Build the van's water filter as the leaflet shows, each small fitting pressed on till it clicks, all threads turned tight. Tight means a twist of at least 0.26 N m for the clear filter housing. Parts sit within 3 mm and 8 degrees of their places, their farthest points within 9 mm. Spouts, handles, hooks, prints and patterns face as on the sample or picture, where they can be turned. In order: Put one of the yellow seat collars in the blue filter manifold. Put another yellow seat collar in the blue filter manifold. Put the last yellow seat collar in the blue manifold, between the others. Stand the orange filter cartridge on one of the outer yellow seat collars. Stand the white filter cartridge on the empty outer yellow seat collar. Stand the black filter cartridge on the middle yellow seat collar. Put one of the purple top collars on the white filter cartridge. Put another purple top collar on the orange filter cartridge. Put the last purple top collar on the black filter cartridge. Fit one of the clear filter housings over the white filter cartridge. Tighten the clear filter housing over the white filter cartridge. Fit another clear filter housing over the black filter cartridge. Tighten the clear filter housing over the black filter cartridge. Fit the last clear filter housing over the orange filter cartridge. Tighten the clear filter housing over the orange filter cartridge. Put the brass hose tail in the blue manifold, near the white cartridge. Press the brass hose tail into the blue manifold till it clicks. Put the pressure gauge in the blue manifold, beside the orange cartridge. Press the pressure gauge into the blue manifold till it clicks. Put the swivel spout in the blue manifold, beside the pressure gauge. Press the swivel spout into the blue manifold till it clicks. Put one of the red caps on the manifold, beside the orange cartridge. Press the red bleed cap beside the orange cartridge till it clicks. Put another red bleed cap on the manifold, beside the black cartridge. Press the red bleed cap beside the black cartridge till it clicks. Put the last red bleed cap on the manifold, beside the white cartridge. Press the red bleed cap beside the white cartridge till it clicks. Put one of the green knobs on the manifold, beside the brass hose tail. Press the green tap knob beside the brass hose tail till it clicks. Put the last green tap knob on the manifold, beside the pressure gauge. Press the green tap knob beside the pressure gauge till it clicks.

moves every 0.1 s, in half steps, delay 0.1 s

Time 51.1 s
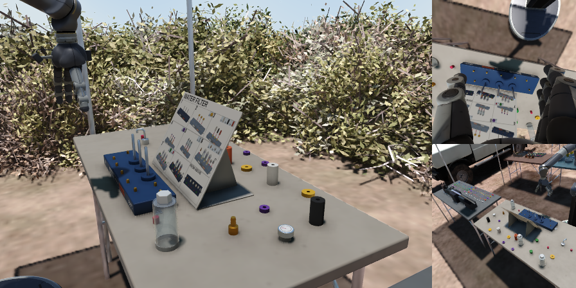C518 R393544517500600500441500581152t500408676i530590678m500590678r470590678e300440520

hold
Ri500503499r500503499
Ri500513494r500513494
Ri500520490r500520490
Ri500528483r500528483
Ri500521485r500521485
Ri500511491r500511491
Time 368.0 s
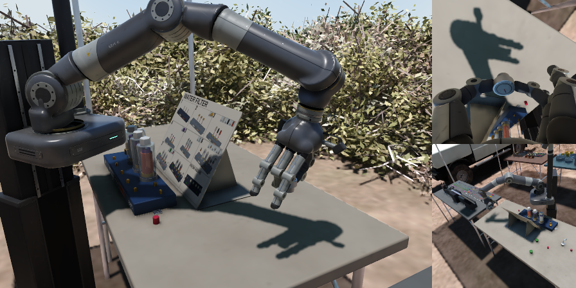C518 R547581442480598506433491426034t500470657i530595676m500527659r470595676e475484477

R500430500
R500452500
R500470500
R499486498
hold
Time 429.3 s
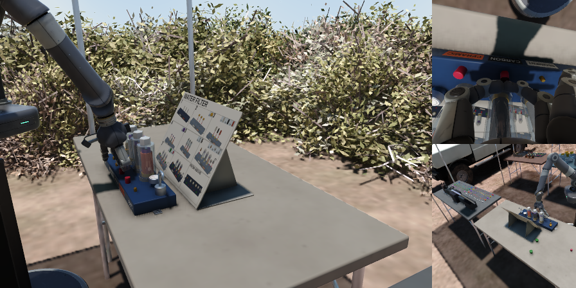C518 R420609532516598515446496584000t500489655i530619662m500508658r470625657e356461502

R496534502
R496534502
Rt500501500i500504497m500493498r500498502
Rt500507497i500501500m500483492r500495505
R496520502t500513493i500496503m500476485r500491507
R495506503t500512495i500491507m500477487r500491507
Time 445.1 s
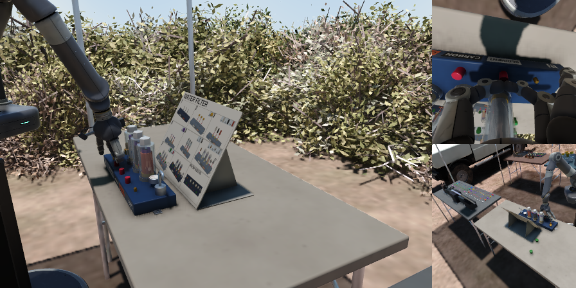C518 R409608553513598515446494584000t500489657i530621660m500508660r470621660e356457513

R500502500t500508495i500497502m500484490r500497502
Rt500515490i500493506m500474481r500493506
Rt500516489i500492506m500473479r500492506
Ri500492506r500492506
Ri500492506m500474480r500492506
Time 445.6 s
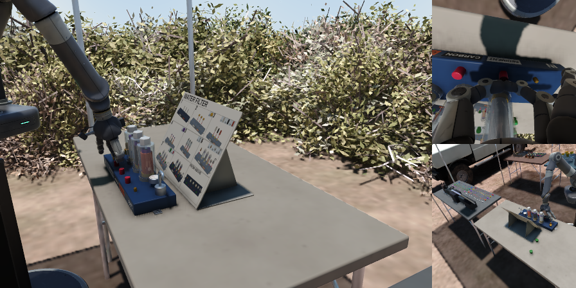C518 R409608553513598515446494584000t500490656i530615665m500507659r470615665e356457513

R500496500t500514491m500475482
R500486500t500503496i500502499m500489490r500502499
R501470502500502500500t500487501i500510492m500511499r500510492
R504446503t500479502i500513489m500524501r500513489
R507426505500504500500t500478503i500509492m500524503r500509492
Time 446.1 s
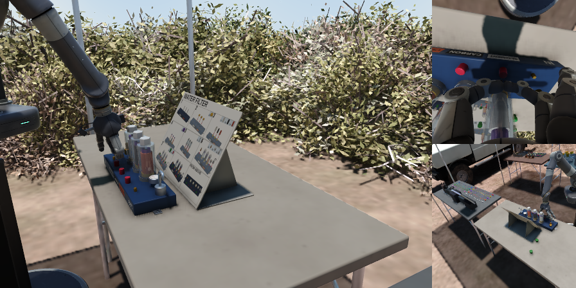C518 R410601553514598515447494584011t500481657i530619662m500515658r470619662e350454512

R509412509500508500500i500506495m500516502r500506495
R514404515500510500500
R519408522500514500500
R527418529502520499500t500499500
R539436539502526499500
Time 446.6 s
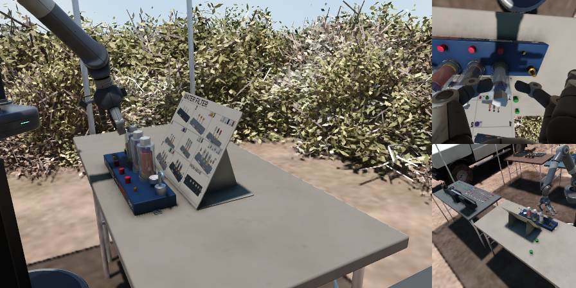C518 R414577558516598513458495590042t500466658i530625657m500531660r470625657e335444517

R547454546502532499500
R552472552502536499500
R555484558499538498500
R557490559499540498500
R558492561501540497500
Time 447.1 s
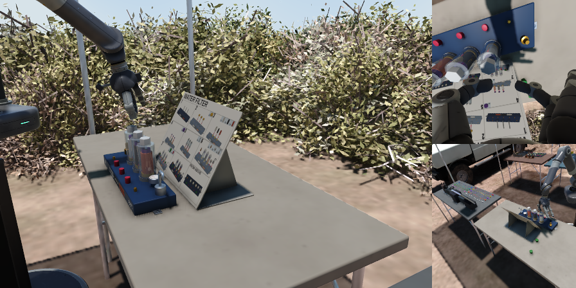C518 R429569572521598507491494599042t500466658i530625657m500531660r470625657e343446527

R557494559500540496500
R557494559500540496500
R556494560500540496500
R557494559498540496500
R557492559498540496500
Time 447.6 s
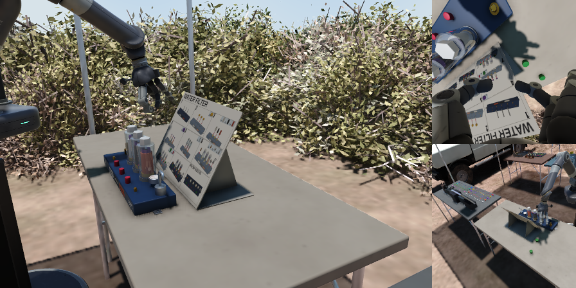C518 R445567589524597498530495595042t500466658i530625657m500531660r470625657e356454541

R557494559498540496500
R557496559498540496500
R557500557498540496500
R553514554500536496500
R546532549500532496500
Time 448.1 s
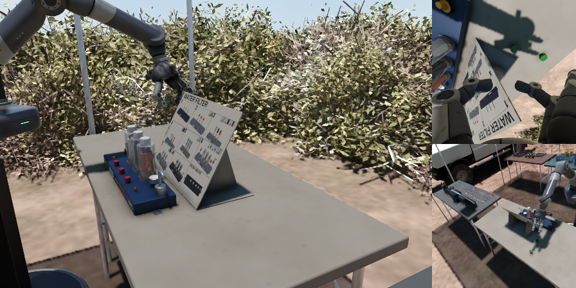C518 R461567604523597488564495577042t500466658i530625657m500531660r470625657e368469559

R535556536499524498500
R526576525499516498500
R515592513501508497500
R506602504501502497500
R500606500
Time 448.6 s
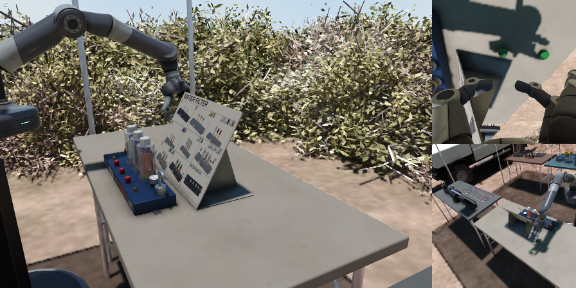C518 R467589611521596483575495566042t500466658i530625657m500531660r470625657e377486569

R500602500
R499592498
R497574499
R497550499
R500530500
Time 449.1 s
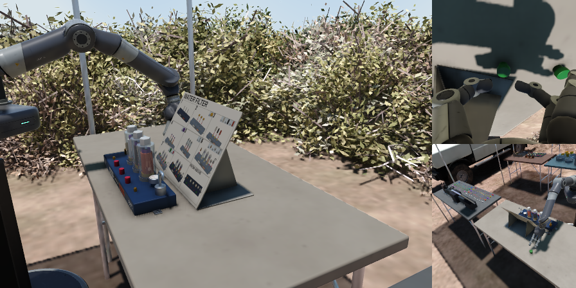C518 R467611611522596484574495567042t500466658i530625657m500531660r470625657e382497571

R500514500500500500500
R499502498
hold
hold
R502512499
